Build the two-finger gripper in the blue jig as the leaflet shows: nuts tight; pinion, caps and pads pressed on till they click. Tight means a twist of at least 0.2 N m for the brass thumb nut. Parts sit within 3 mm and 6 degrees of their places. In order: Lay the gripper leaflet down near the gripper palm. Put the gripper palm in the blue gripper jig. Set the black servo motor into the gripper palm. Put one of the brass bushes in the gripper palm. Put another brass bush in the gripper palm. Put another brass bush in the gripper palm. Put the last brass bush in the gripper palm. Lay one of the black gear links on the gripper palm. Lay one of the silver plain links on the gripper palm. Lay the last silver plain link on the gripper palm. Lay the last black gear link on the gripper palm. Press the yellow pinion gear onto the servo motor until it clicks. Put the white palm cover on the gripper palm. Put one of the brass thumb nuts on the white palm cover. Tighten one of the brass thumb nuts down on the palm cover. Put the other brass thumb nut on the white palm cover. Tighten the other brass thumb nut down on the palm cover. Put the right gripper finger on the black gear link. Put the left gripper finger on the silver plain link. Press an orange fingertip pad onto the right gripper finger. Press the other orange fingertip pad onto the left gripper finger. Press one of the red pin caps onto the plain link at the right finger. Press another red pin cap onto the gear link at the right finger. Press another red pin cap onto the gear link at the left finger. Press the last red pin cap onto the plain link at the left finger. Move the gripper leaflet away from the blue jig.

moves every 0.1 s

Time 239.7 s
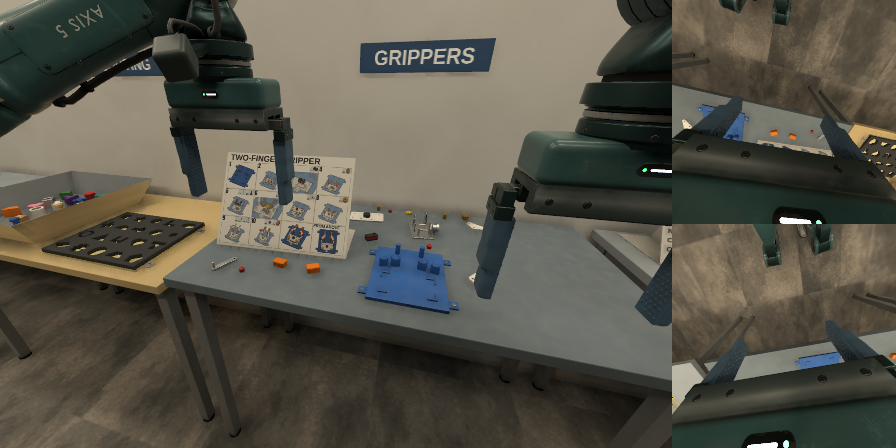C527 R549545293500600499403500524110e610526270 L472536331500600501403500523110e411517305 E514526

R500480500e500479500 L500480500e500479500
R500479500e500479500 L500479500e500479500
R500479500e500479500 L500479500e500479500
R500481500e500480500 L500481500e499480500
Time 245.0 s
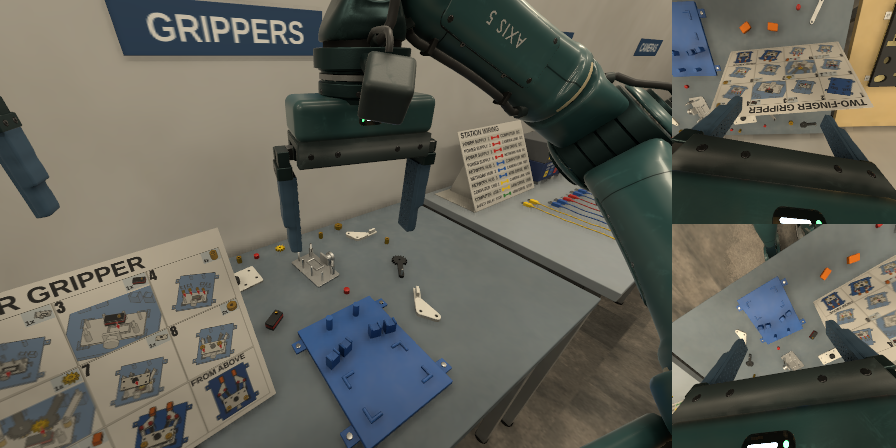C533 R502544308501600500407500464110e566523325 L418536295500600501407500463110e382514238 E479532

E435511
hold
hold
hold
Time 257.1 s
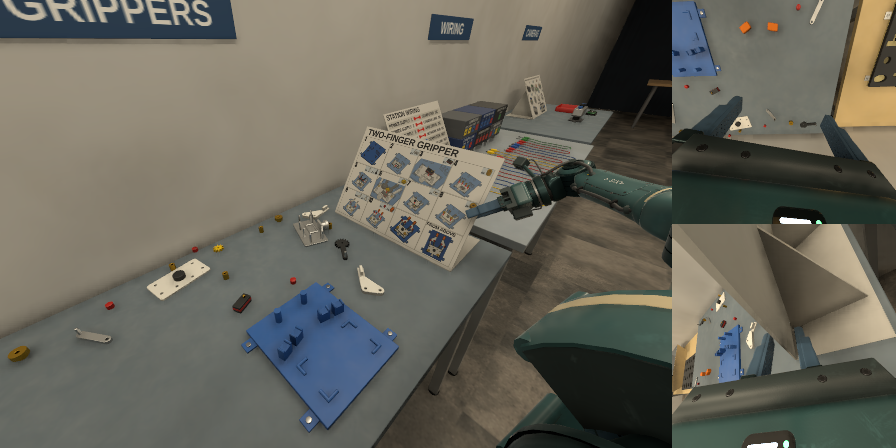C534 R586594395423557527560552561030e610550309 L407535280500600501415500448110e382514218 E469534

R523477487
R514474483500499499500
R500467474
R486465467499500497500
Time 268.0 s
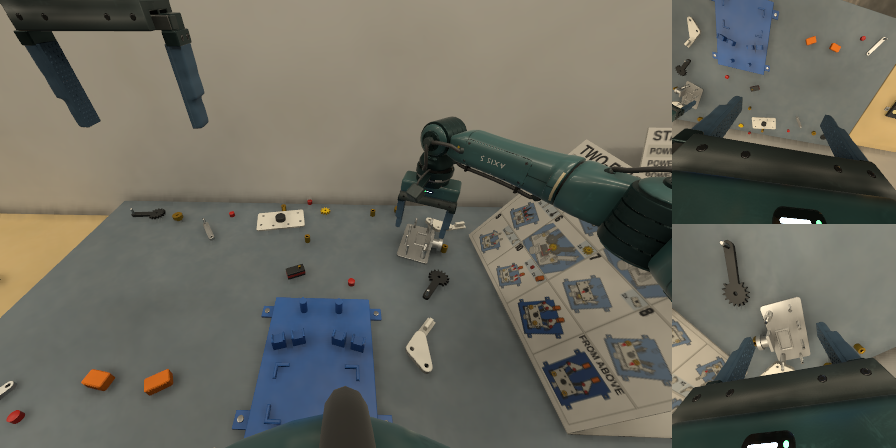C541 R550610367499600498409500540087e588551303 L451533323500600501400500502110e396511284 E502540

R500511501501498500500
R500504500
hold
hold
R500507499
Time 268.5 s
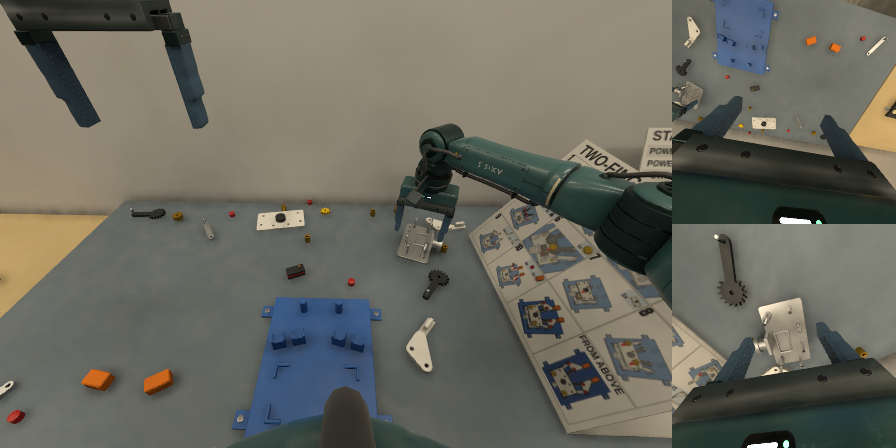C541 R550612367500600499408500540087e587552303 L451533323500600501400500502110e396511284 E502540

R500516498
R500523499
R500525500
R500523500
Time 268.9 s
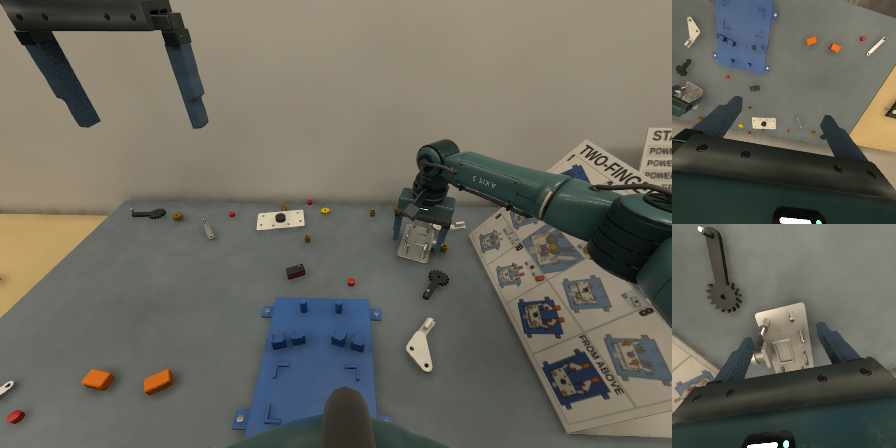C541 R550621367499600498408500540087e587556303 L451533323500600501400500502110e396511284 E502540

R500519500
R500512500
R500505500500500500474
hold
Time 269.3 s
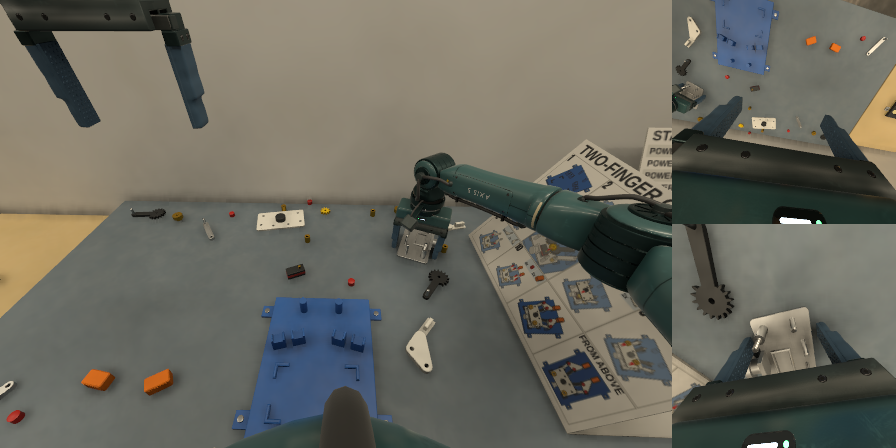C541 R550626367499600499408500540087e586559303 L451533323500600501400500502110e396511284 E502540

hold
hold
hold
hold
R500499500
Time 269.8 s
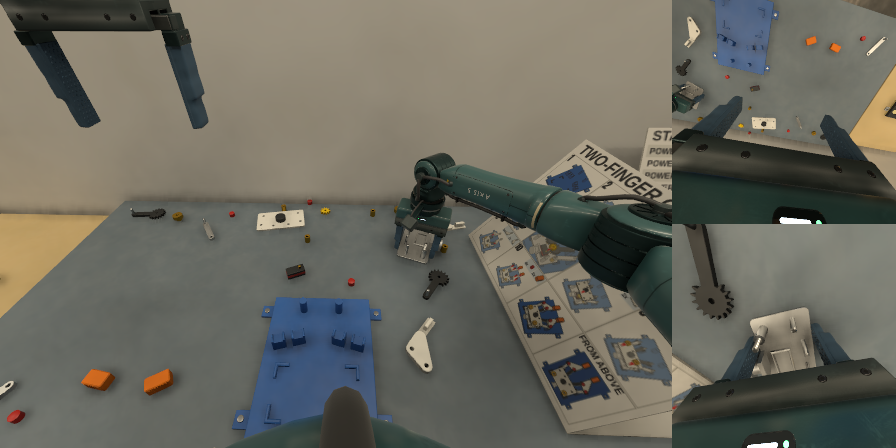C541 R550626367499600499408500540072e586559303 L451533323500600501400500502110e396511284 E502540

R500490500
R500477500
R500459500
R498449498501501500500
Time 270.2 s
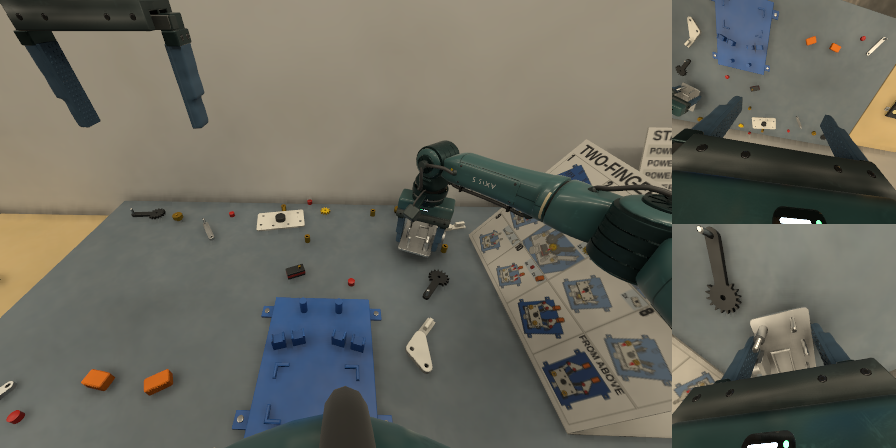C541 R550617367499600498408500540072e587555303 L451533323500600501400500502110e396511284 E502540

R490453489500506500500
R480466476500511499500
R471480464500516499500
R464492456500519500500e506494498
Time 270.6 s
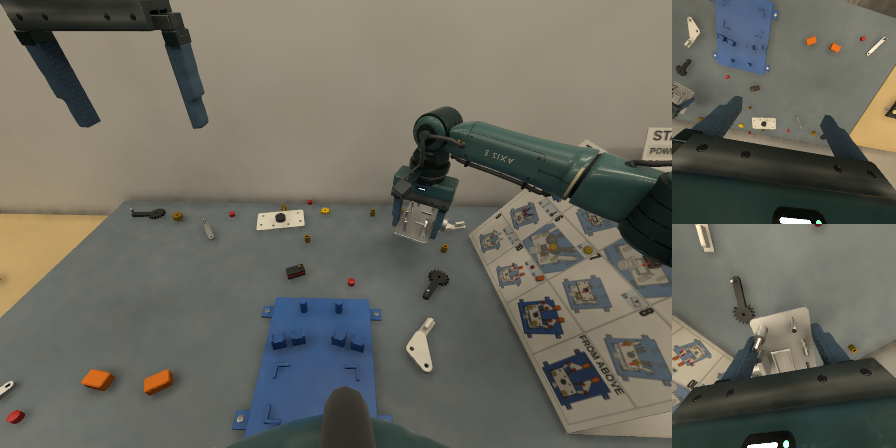C541 R542602357500600499415501553072e592548302 L451533323500600501400500502110e396511284 E502540

R461498453500521500500
R460499452500522500500
R459501451500522500500
R459500452500521500500
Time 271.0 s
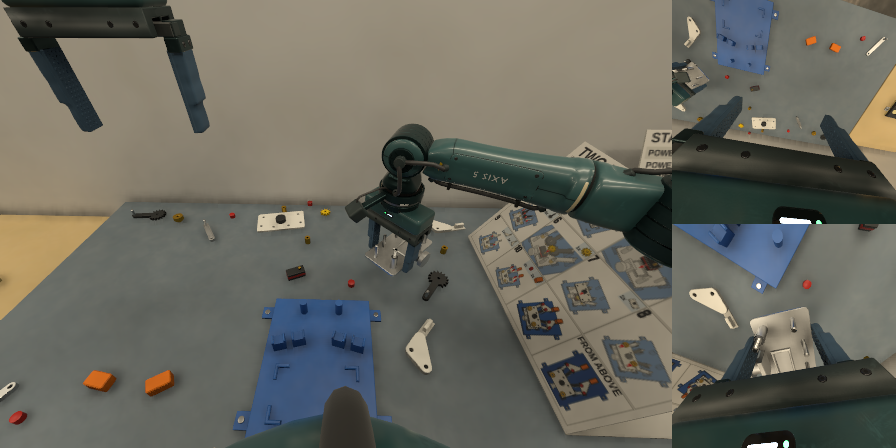C541 R526603337501600499436501577072e591548302 L450534323500600501400500502110e395511284 E502540

R460500452499521500500
R460500452499521500500
R459500451500522500500
R460500452500522500500e468499510
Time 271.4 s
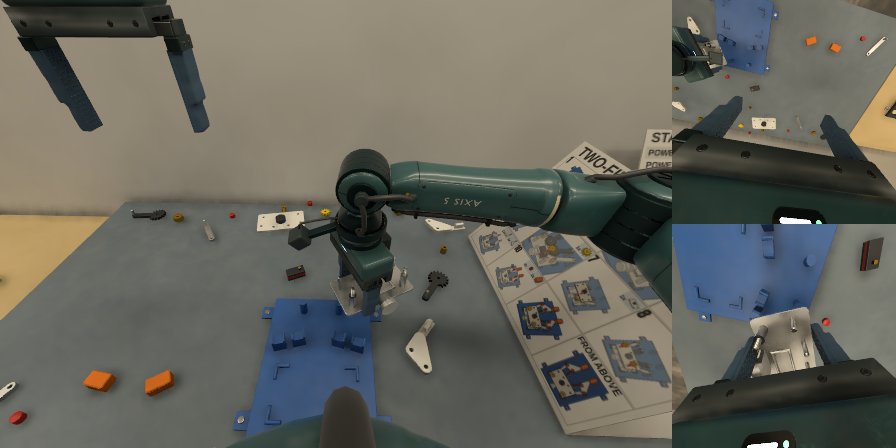C541 R511603319501600499459502591072e582550305 L451534323500600501400500502110e395511284 E502540

R461500452500521500500 Le501502500
R461500452500521499500
R462505456500520500500
R467517460500518500500
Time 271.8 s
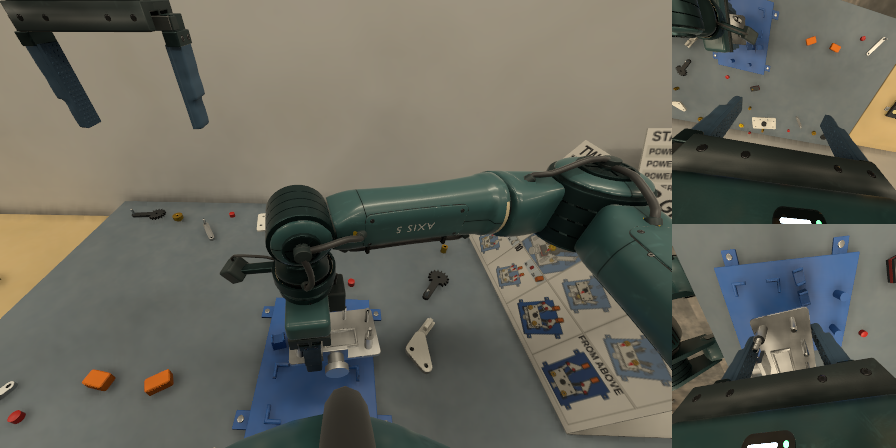C541 R493603297502600499493501600072e565548309 L451533323500600501400500502110e396511284 E502540

R479530475500512500500
R490539488
R498536497500502500500
R500526500
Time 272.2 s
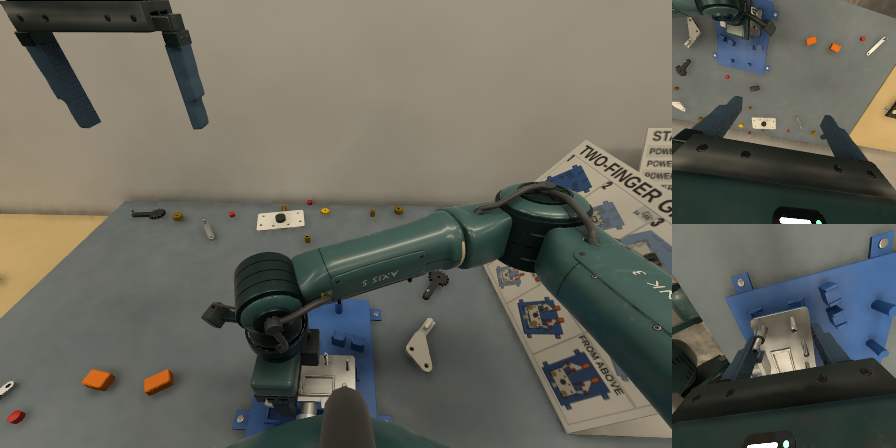C541 R487618289502600499504501600072e558556308 L451533323500600501400500502110e396511284 E502540

R500513500
hold
hold
hold
R501499499499499501500
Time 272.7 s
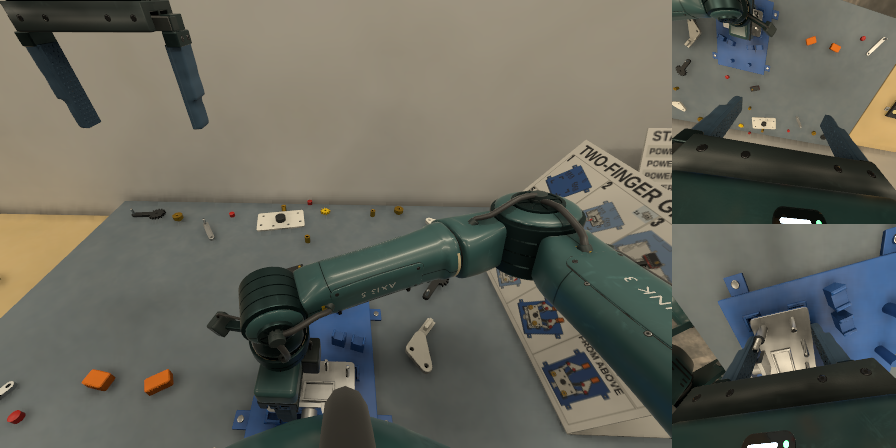C541 R487621289502600499505500600072e558558308 L451533323500600501400500502110e396511284 E502540

R502499497499499502500
R502500496499499502500
R501501498
R500502499
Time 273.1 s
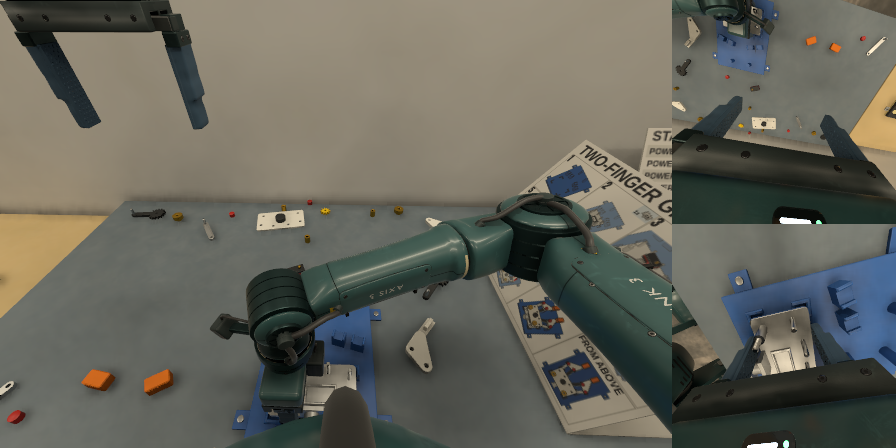C541 R487621288499600498503502600072e560559308 L451533323500600501400500502110e396511284 E502540

R500503500
R500503500
R500504500
R500504500
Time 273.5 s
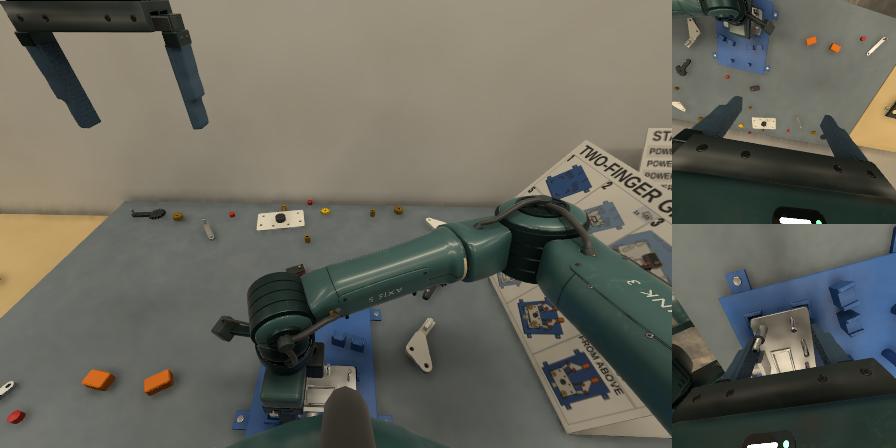C541 R487623288499600498503502600072e559560308 L451533323500600501400500502110e396511284 E502540

R500503500
hold
hold
E504500
E521500
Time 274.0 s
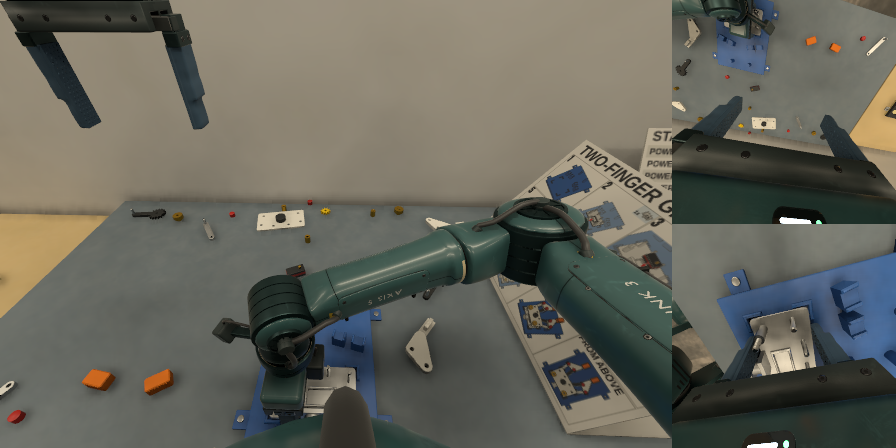C541 R488624288499600498504502600072e560560307 L451533323500600501400500502110e396511284 E502540

E544500
E560500
E556500
hold
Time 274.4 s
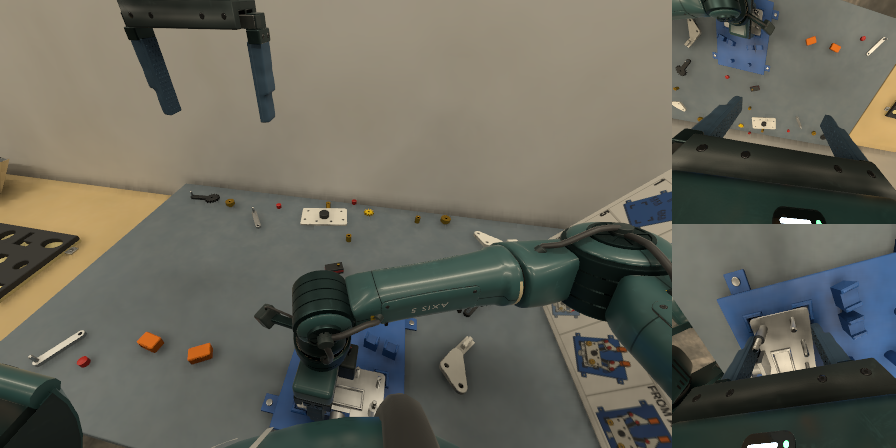C541 R500624290499600498524502597072e574560294 L471533332500600501403500522110e409511304 E514540

hold
hold
hold
hold
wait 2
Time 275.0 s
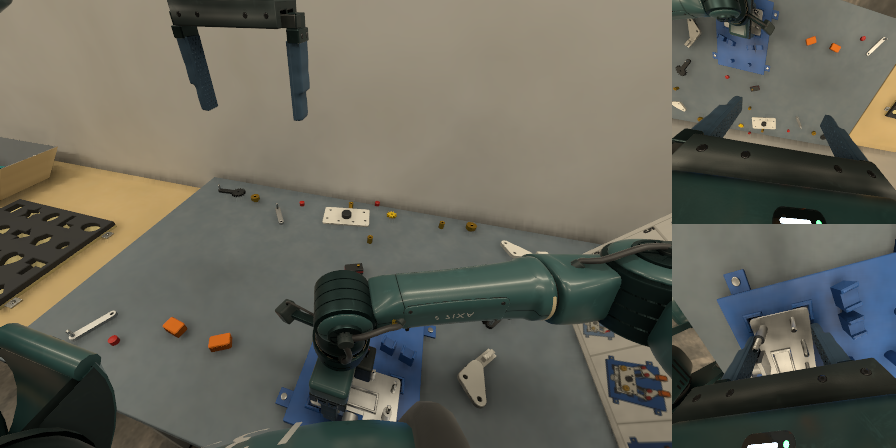C541 R504624290499600498530502595072e578560290 L477533333500600501404500528110e414511310 E517540

R500501500500500500514
R500501500500500500505
hold
hold
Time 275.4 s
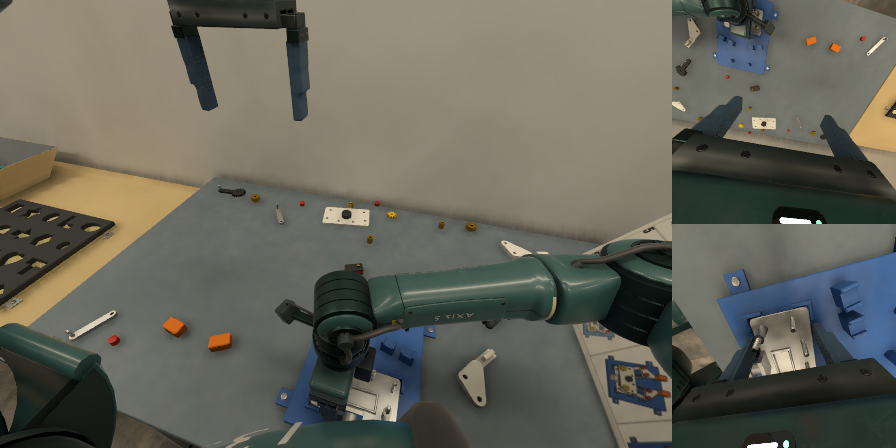C541 R504624290499600499530502595077e578560290 L477533333500600501404500528110e414511310 E517540

R500496500
R500487500
R501474500 L502504501500499500500
R502460501 L506511503500498500500e501497499
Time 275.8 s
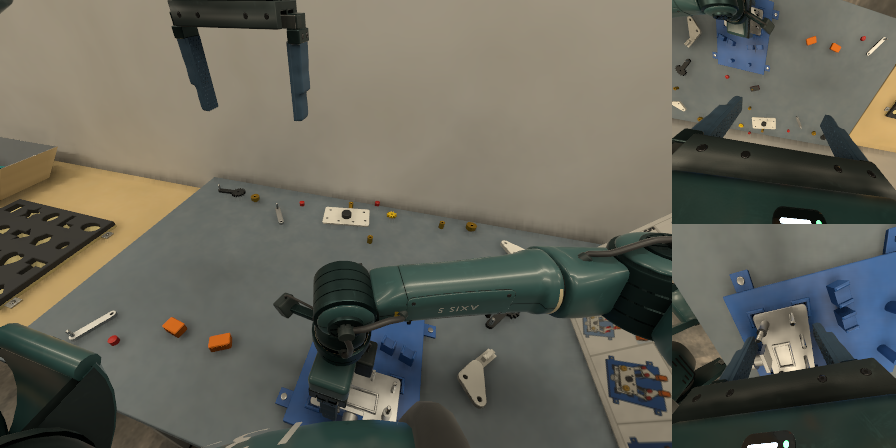C541 R504618290499600499530502595077e579557290 L478533334500600501404500528110e414511310 E517540

R509457506 L512523506500496500460e502494498
R523463514 L518536510500494500460e505497501
R536475521 L522546513500492500460e510505508
R546486527 L525551514500492500460e514511513
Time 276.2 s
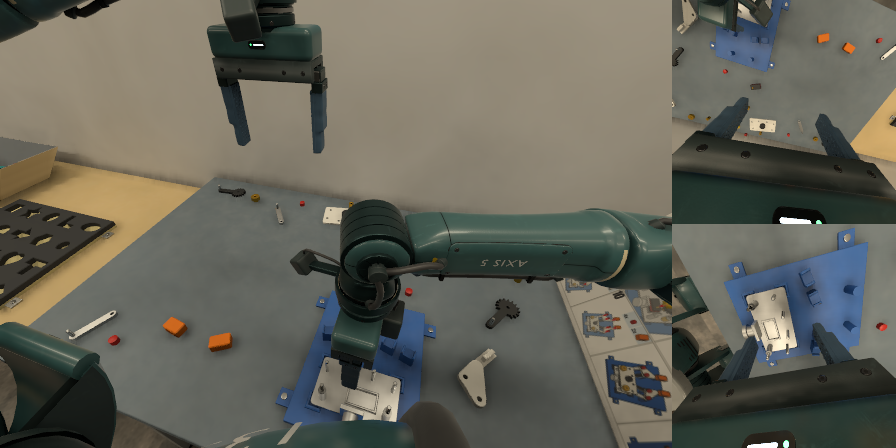C541 R513603295499600499530502595077e587549288 L485548337500600500402500520091e417510311 E517540

R550493529 L525552514500492500464e517514515
R552495530 L526552514500491500500e519516516
R552496530 L525551514500491499500e520521517
R552496531 L526552514500491499500
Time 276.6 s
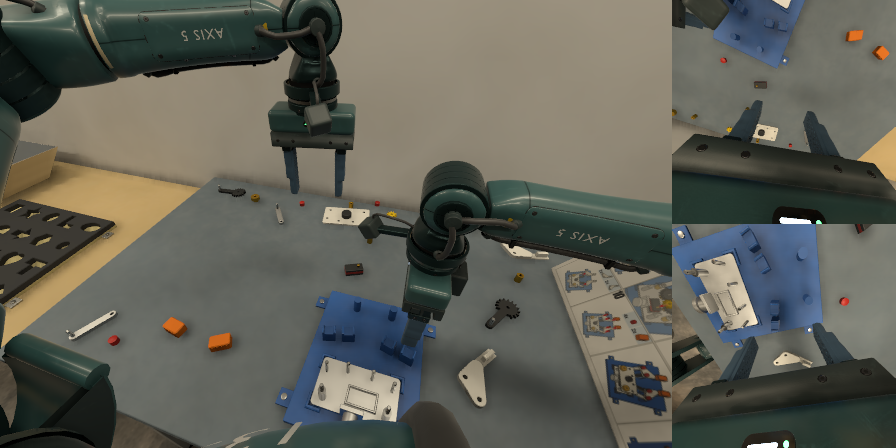C541 R531600306498600498530502596077e604547279 L494567342500600500400500509059e425517318 E517540

R551496529500500499500 L525552514500491500500
R553495527 L525552514500491500500
R555495524 L525553514500492499500
R556494519 L523552513501493499500
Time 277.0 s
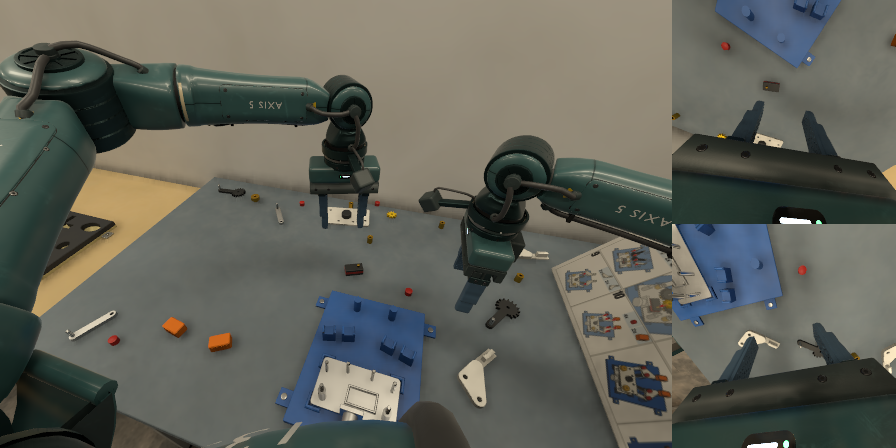C541 R557598320498600498530502596077e613546271 L506593349500600499400500495055e436528324 E517540

R557493511 L518553511501494500500
R557492500 L511553507501496500500
R556491488 L506547503e511520503
R552490476 L502534501500499499500
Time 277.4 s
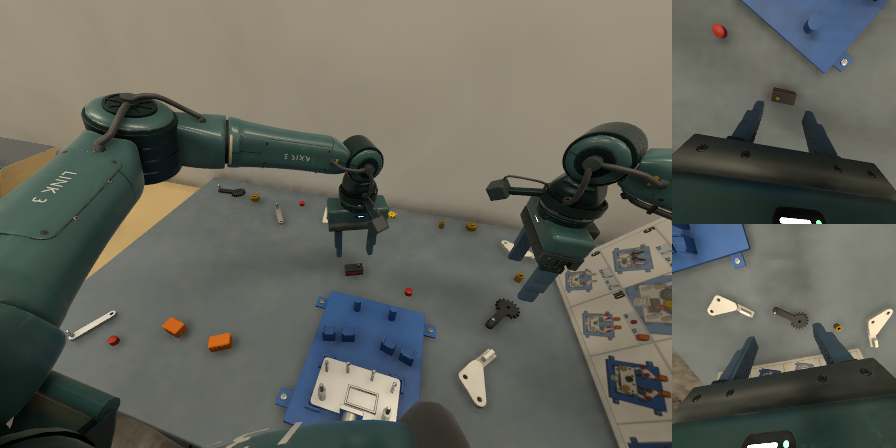C541 R581595320498600499530502596077e623545259 L512615352500600500401500489055e444538326 E517540

R549489468500500499500 L501519501
R548489465 L500508500
R547490465
R545491467
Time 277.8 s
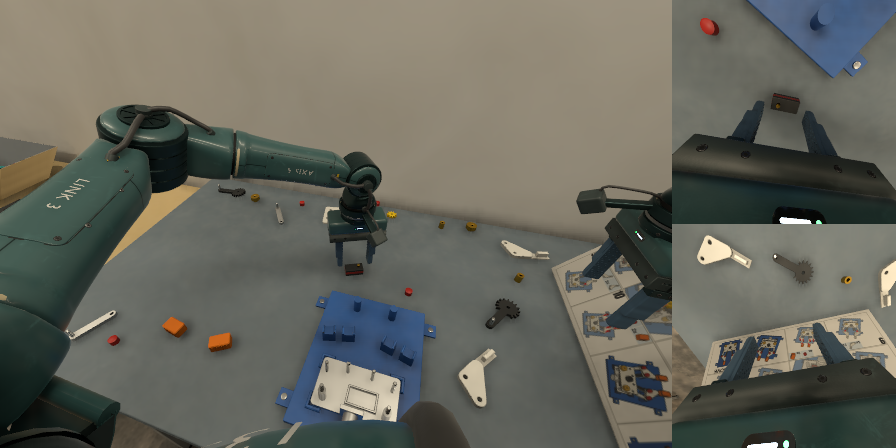C541 R602590306499600499529501596077e632544239 L512620352501600499401501488055e445541327 E517540

R538492472
R527494480
R517496489
R507498496
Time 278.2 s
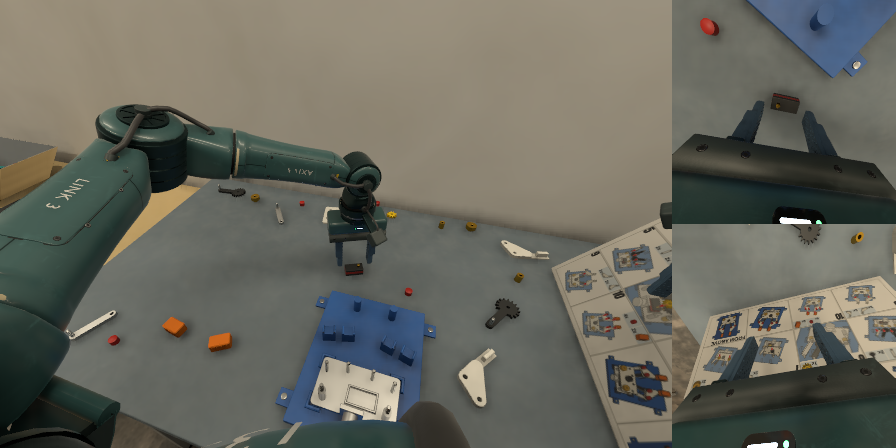C541 R614587297499600499529501596077e635544227 L512620352501600500401501488055e445541327 E517540

hold
R500500500
hold
L500503500
L499508500
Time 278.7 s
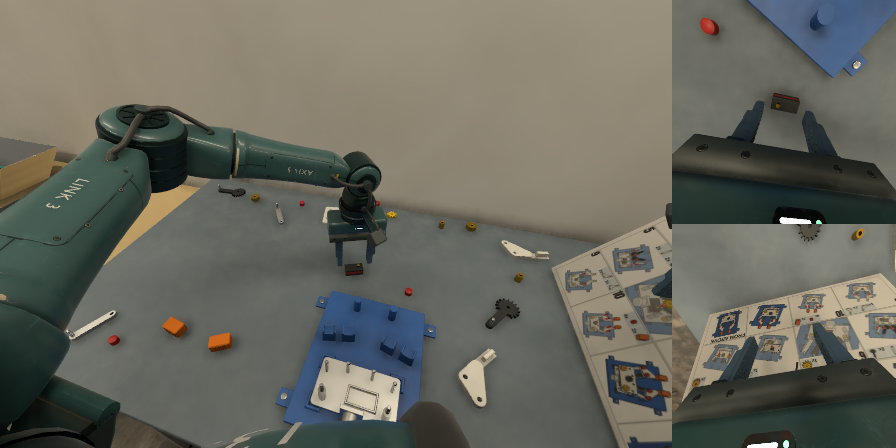C541 R615587297499600499529502596077e635544226 L512620352501600500401501488055e445541327 E517540

L499513500
L499515500
L500512500501500501500
L500506500
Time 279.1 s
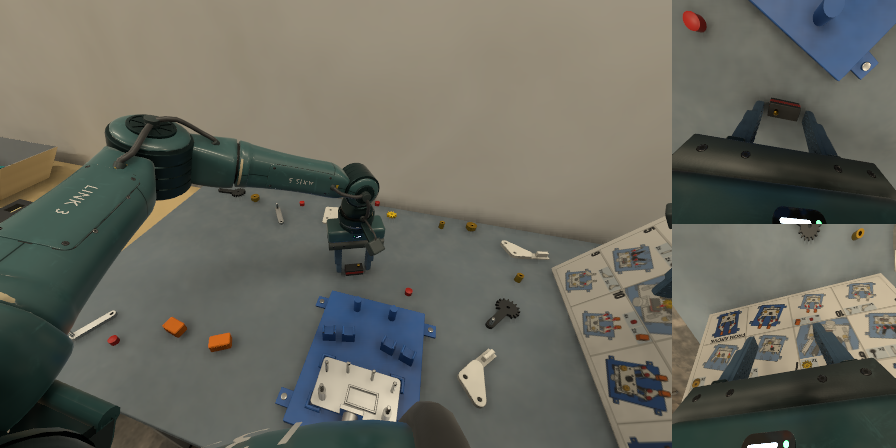C541 R615587297499600499529502596077e635544226 L511626352500600500401500488055e446544327 E517540

L500502500500500500474
L500501500
hold
hold
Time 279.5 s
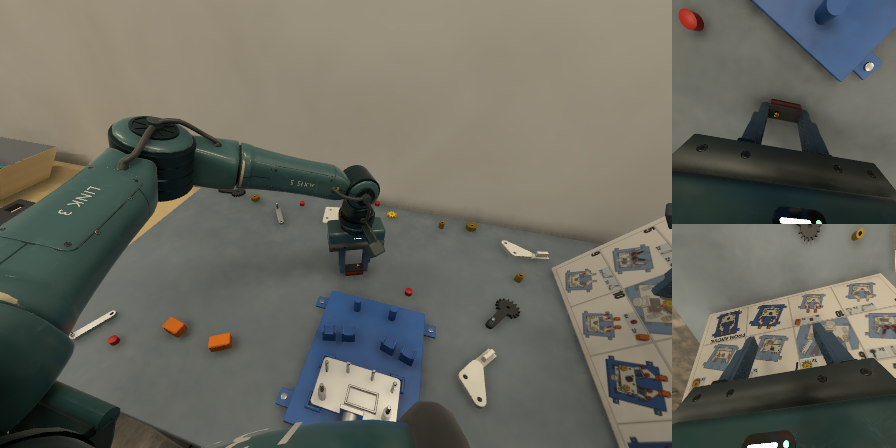C541 R615587297499600499529502596077e635544226 L511626352500600500401500488040e446544327 E517540

hold
hold
L500495500
L500486500
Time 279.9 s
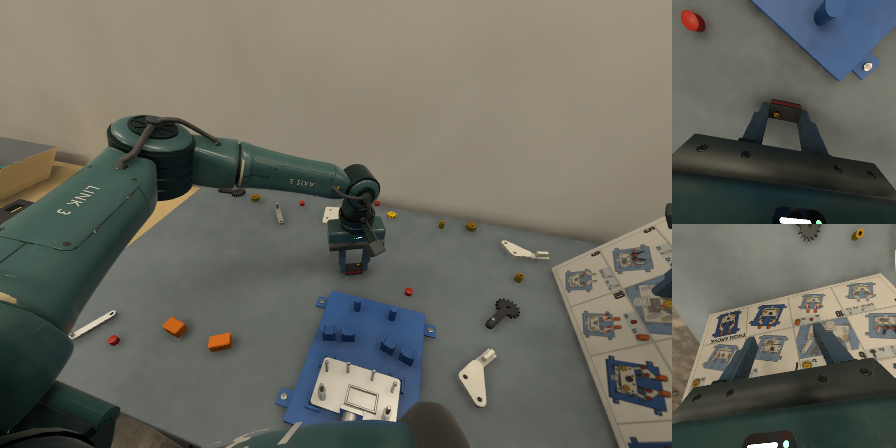C541 R615587297499600499529502596077e635544226 L512625352500600500401500488039e446544327 E517540

L500472500
L500457500
L500453494500501500500
L500459482500504500500
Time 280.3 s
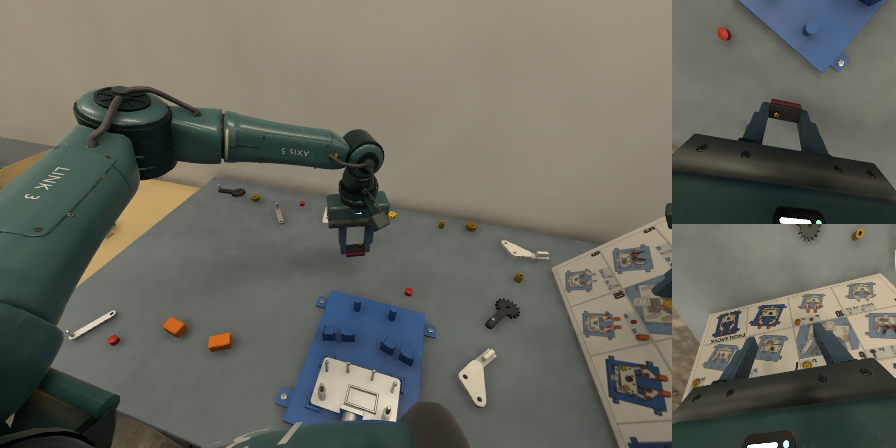C541 R615587297499600499529502596077e635544226 L512610351500600500401500489039e443536326 E517540

L500471466499506500500
L500485451499509501500e490483496
L499495442500510501500
L499499438500511500500
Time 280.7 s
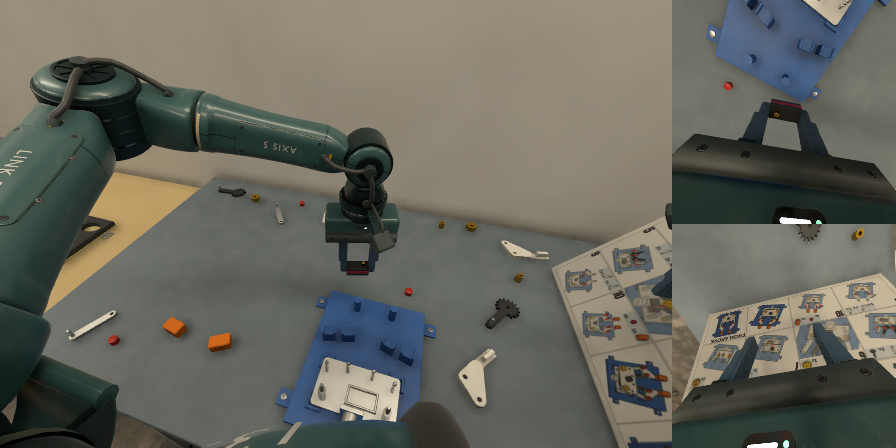C541 R615587297499600499529502596077e635544226 L511602329500600501400500503039e439529325 E517540

L500500439499511500500
L500500439499511500500
L500501438499511500500e513494500
L500502438499511500500e520493500
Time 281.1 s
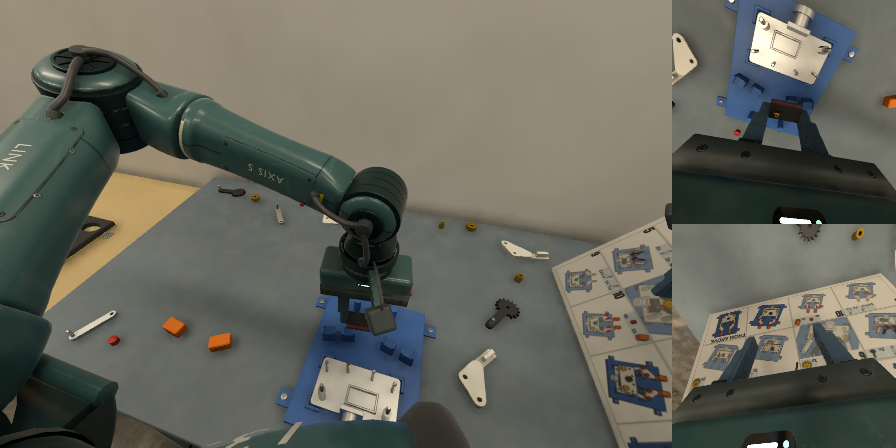C541 R615587297499600499529502596077e635544227 L511602303500600500402500519039e441527324 E517540

L500509446499510501500
L500520456499508501500
L500527471499505500500
L500526486
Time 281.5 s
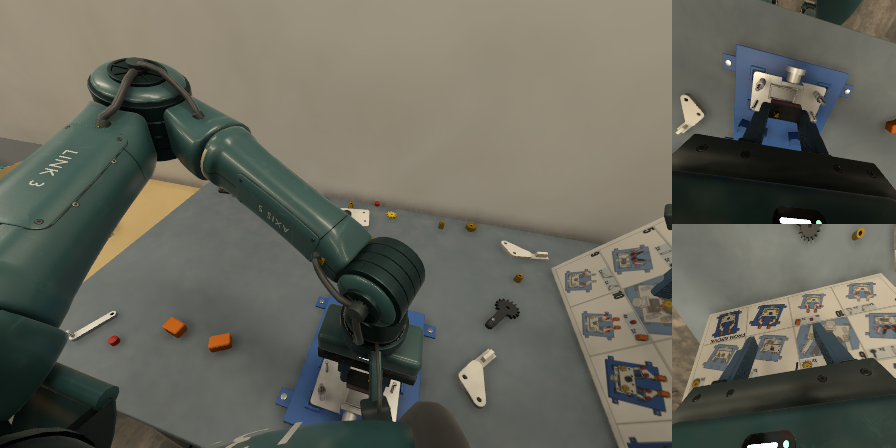C541 R615588297499600499529502596077e635544226 L511609287500600499404500529039e451529325 E517540

L499519497
L500508500
hold
hold
L500500501
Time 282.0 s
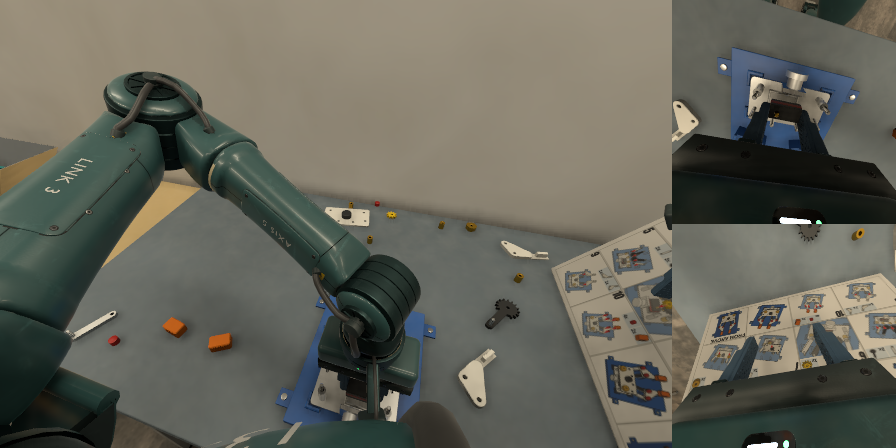C541 R615588297499600499529502596077e635544226 L511614286500600499404501529039e453532326 E517540

L501500501
L502500502501501500500
L503500502
L502501501
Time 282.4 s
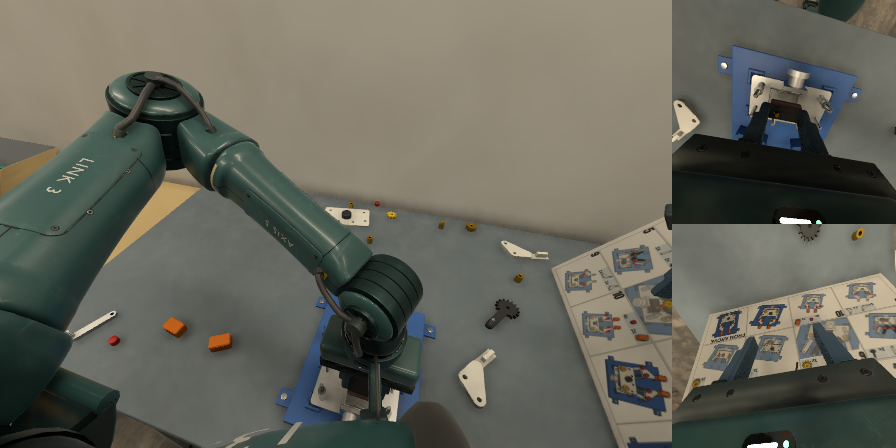C541 R615588297499600499529502596077e635544226 L512614286500600500404500530039e453532326 E517540

L500503500
L500504500
L500505500
L500505500
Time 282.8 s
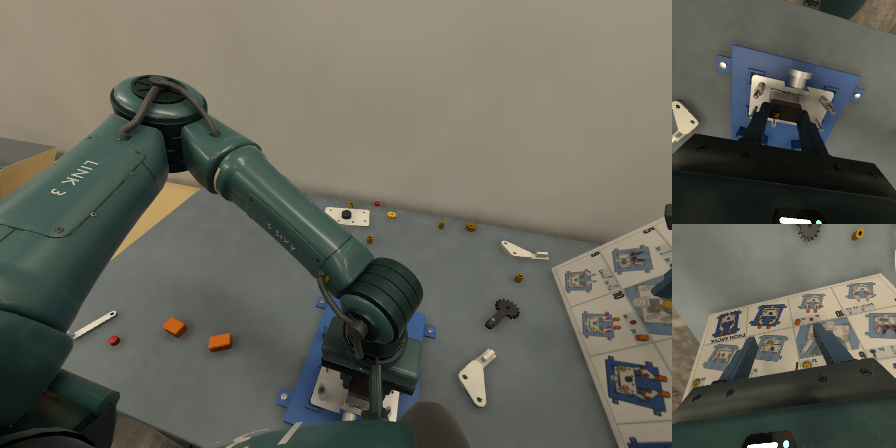C541 R615588297499600499529502596077e635544226 L512615286500600500405500530039e454533326 E517540

L500505500
L500505500
L500505499
L500505499
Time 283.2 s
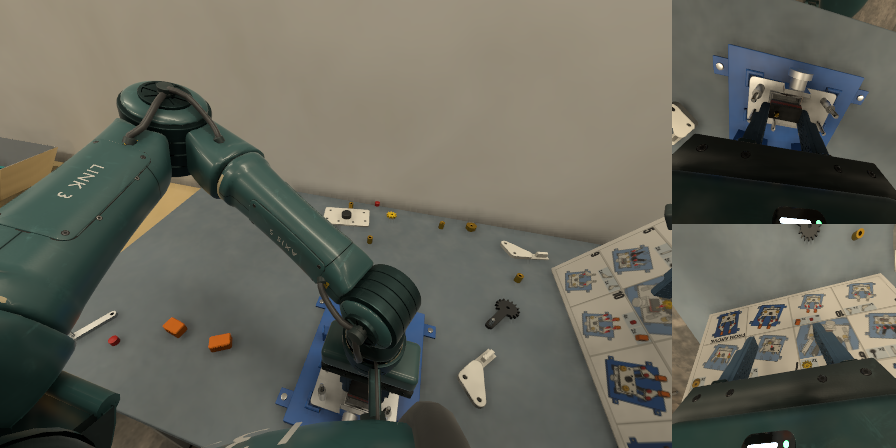C541 R615588297499600499529502596077e635544226 L512617286500600500405500530039e454535326 E517540

L500504500
L500504500
L500505500
L500505500
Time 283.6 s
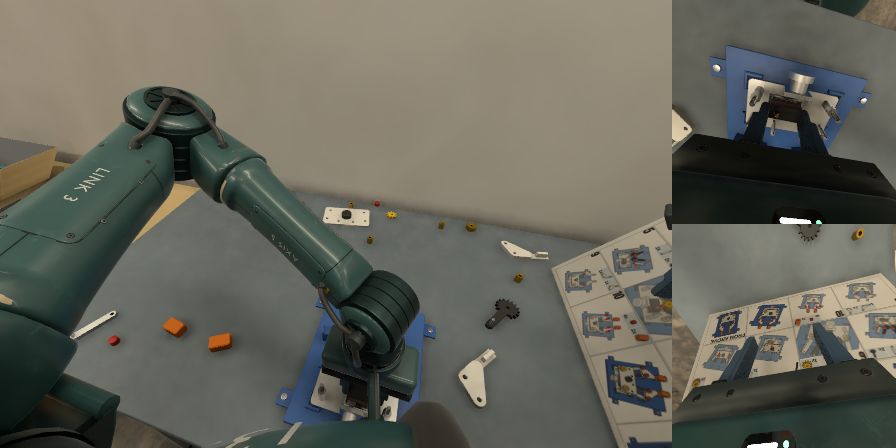C541 R615588297499600499529502596077e635544226 L512620286500600500405500530039e455536326 E517540

L500505500
L500505500
L500504500
L500503500
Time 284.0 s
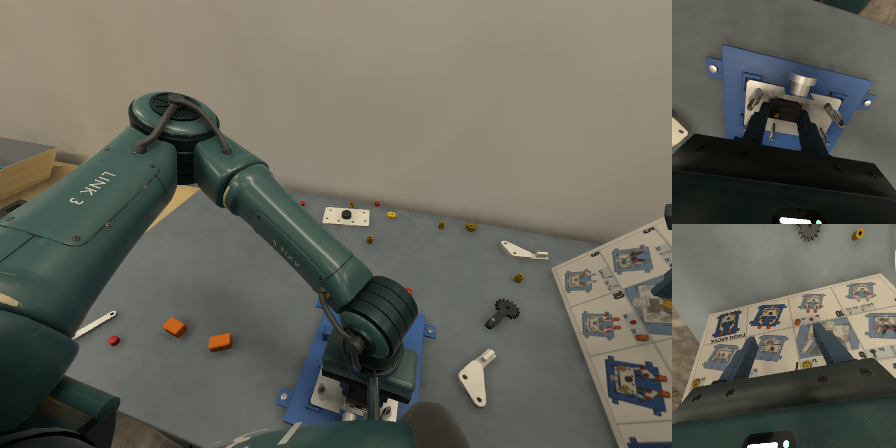C541 R615588297499600499529502596077e635544226 L512622286500600500405500530039e455538326 E517540

hold
hold
L500501500
L500500500500500500514
L500500500500500500505
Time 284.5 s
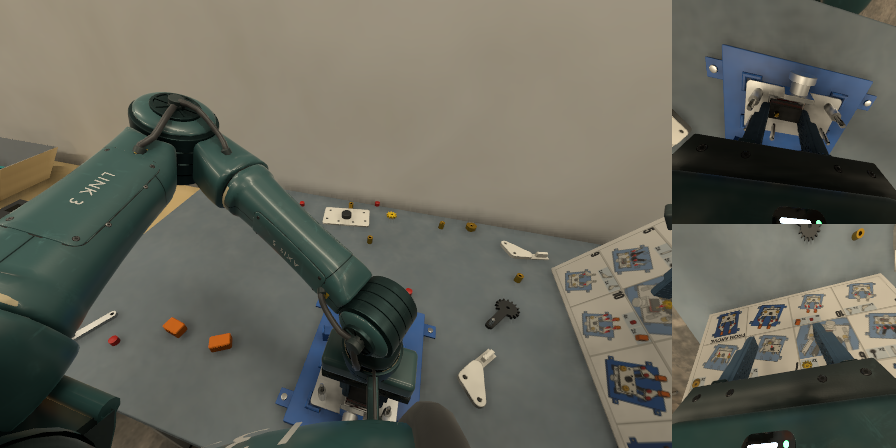C541 R615588297499600499529502596077e635544226 L512622286501600499405501530040e455538326 E517540

hold
hold
L500498501
L500490501
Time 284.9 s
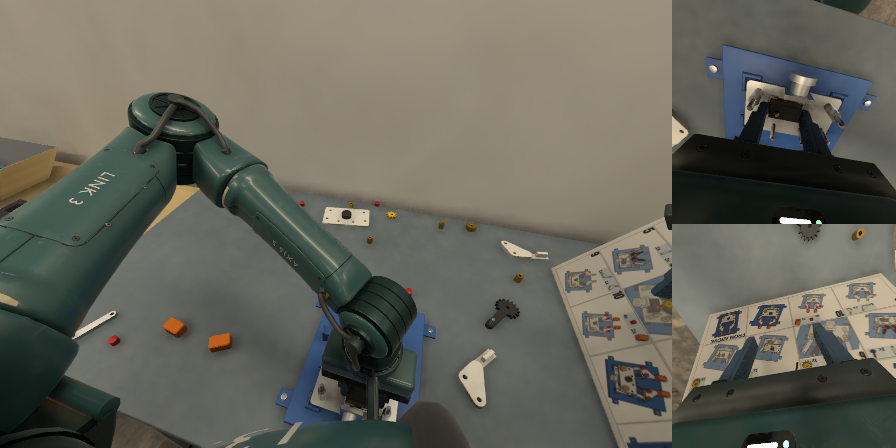C541 R615588297499600499529502596077e635544226 L512621286501600499405501530044e455537326 E517540

L500479501e496483498
L500467502501498500500
L500460507502494500480
L500467523504483499500
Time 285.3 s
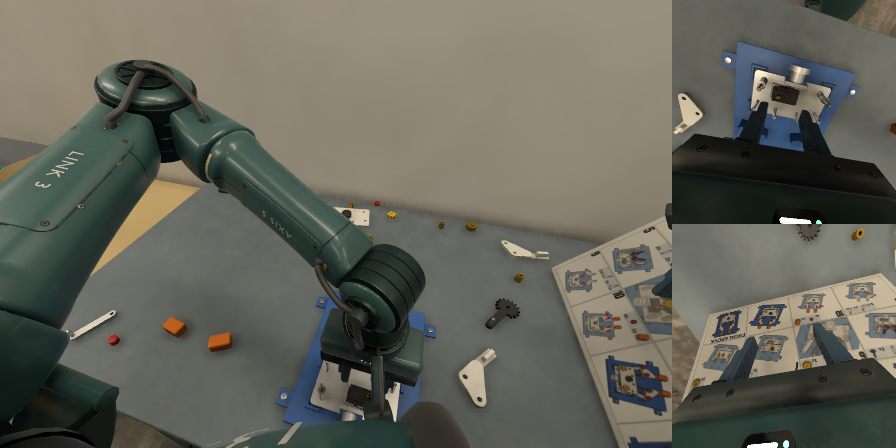C541 R615587297499600499529502596077e635544227 L512608288501600501403500526044e452528325 E517540

L500479539506472498500
L500491549507465496500
L501497553509461495500
L501500554509460493500e488497498
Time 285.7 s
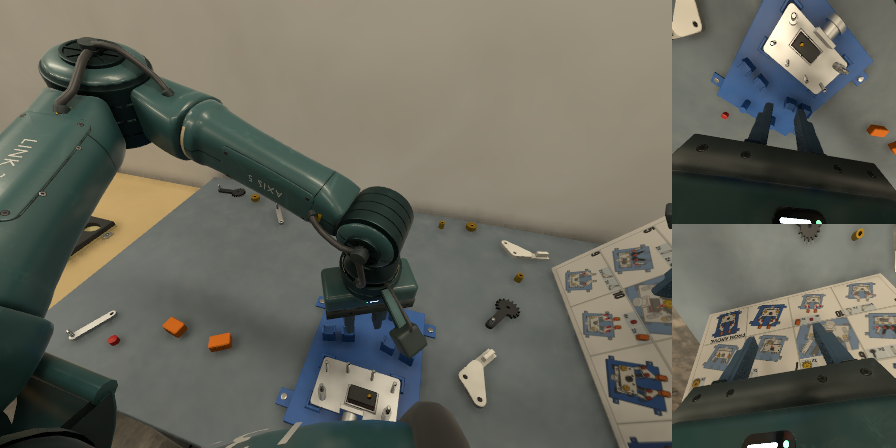C541 R615587297499600499529502596077e635544226 L512603307502599512403505478026e444525324 E517540

L501500554509461492500
L500500555509461490500
L500500553508461489500
L500500554508461488500
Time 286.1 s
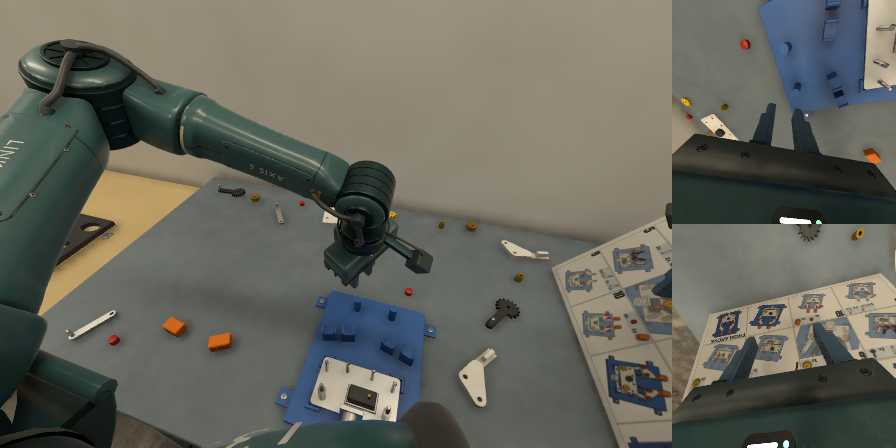C541 R615587297499600499529502596077e635544226 L513603330505597526433522430024e439526324 E517540

L501500554508462486500
L501500554508463485500
L501499554507463484500
L501499553507464482500e500509502
